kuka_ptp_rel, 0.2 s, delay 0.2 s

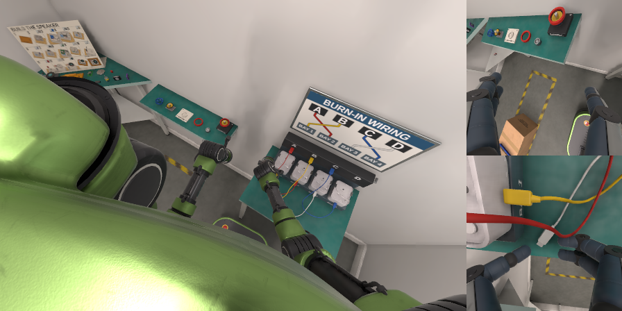R joints -39 8 65 -37 -42 -125, 476 36 32, 5 -3 -100, -99 -9 -5, 37, tips 0 -27 129, 12 27 130, -12 26 130. L joints 4 -22 117 11 -71 81, 416 291 181, 37 51 -77, 19 -86 -48, 126, tips 0 75 145, 12 -74 147, -12 -74 147. Torso joints 814. Base. Camera 86 29 998, 38 20 -90, 46 -89 0

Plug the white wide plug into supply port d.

R: PTP_REL {A1 -0.45, A2 -0.08, A3 -1.11, A4 -1.26, A5 0.63, A6 1.81}
L: PTP_REL {A1 -0.03, A2 -0.06, A3 0.06, A4 -0.02, A5 0.02, A6 0.03}
